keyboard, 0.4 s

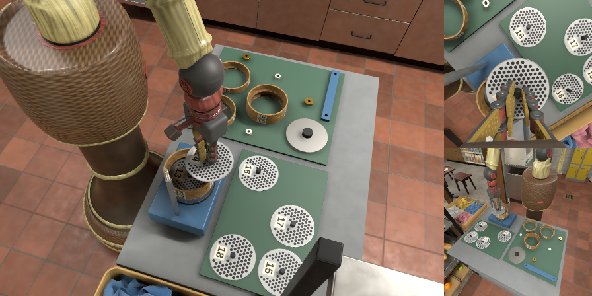R -33 750 462, 2 100 0, 63 -1 -78, 11. Base. Camera 959, 0 84 54, 100 0 0

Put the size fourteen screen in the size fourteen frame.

> a44 f17 w2 x11
